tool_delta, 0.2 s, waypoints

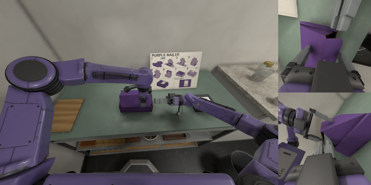R 109 476 348, -100 3 -2, 1 72 70, 12. L 21 469 365, -1 98 19, 3 19 -98, 94. Base. Head 0 49. Camera 1456, 0 75 66, 100 0 0

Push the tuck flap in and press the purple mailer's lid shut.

R508519494490495533500 L500499501502500499499 B500500500
